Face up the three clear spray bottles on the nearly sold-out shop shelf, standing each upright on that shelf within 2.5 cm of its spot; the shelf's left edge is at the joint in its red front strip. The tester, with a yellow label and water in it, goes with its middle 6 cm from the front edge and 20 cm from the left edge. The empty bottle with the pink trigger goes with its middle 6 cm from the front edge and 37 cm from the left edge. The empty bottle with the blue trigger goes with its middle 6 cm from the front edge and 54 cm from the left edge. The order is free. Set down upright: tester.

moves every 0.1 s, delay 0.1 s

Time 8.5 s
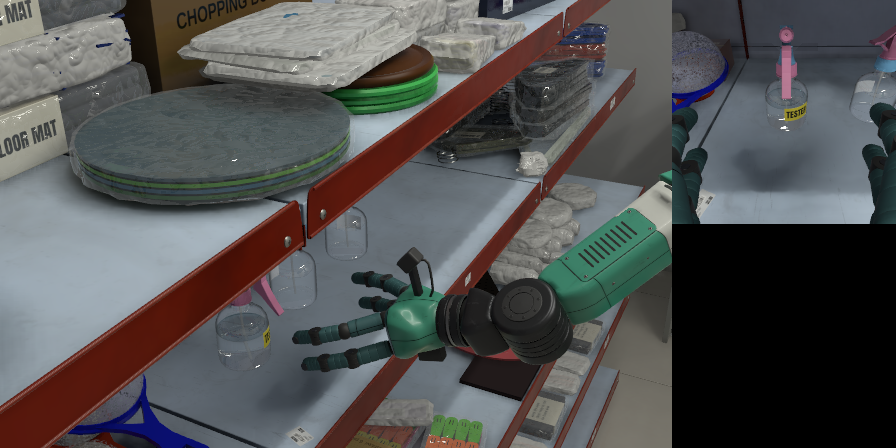C526 R493641467416526547549499587126t518426647i518574647m482574647r482426647e612593457

R500501500
hold
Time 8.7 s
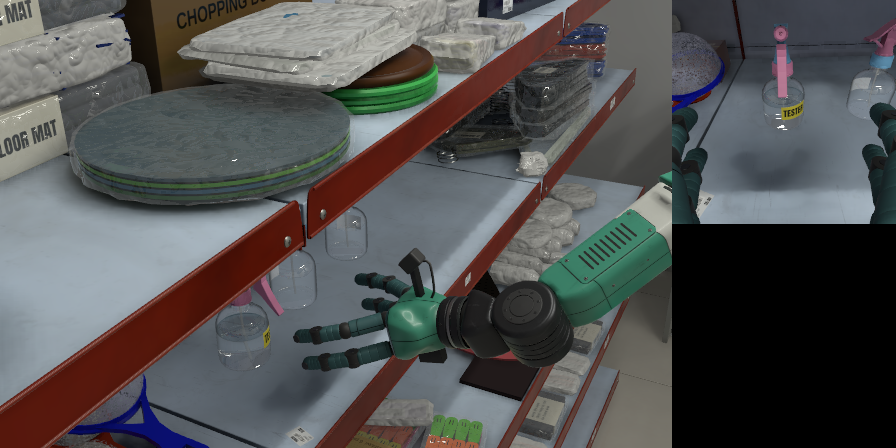C526 R493641467416526548550500587126t518426647i518574647m482574647r482426647e611593457

hold
R496502502t500505500i500495500m500495500r500505500
R492505505
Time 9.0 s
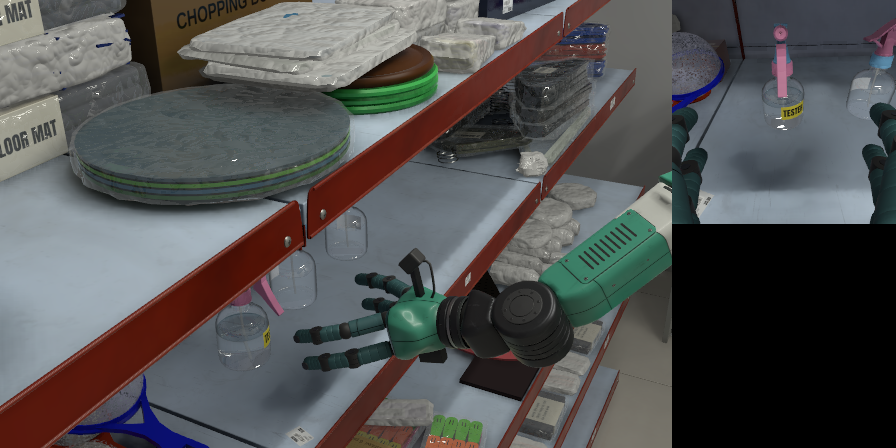C526 R493641467416526548550500587126t518426647i518574647m482574647r482426647e611593457

R486509508t500504500i500496500m500496500r500504500
R480511511t500503500i500496500m500496500r500504500
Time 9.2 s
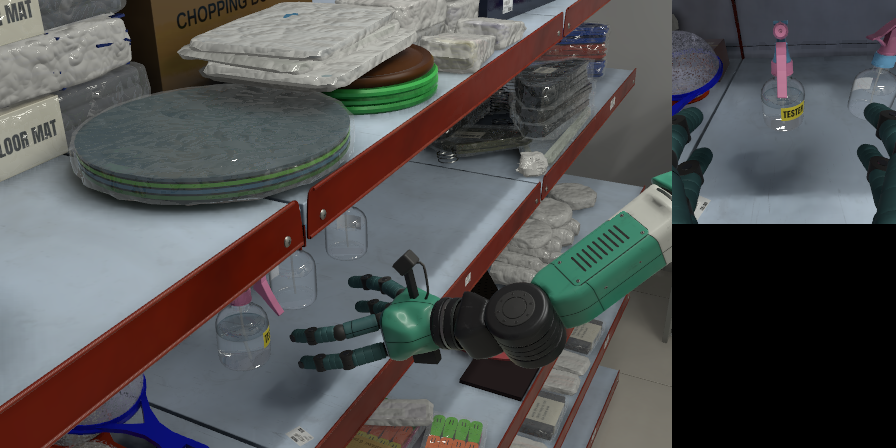C526 R491642468416526548550500587122t518431647i518569647m482569647r482431647e610594457

R473515516t500503500i500496500m500496500r500504500
R468518519t500503500i500496500m500496500r500504500
